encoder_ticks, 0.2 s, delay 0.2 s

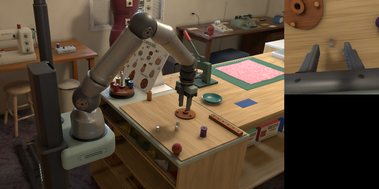R joints 40 31 40 109 -26 49 13, 514 -71 110, 0 0 -100, 0 -100 0, 44. Torso joints 565. Base. Camera -342 -1039 786, 48 76 -44, 85 -52 3
2507,2404,2507,3293,1750,2603,2201,44,565,0,0,2048

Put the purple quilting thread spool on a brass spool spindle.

2580,2454,2471,3215,1739,2626,2078,44,565,0,0,2048
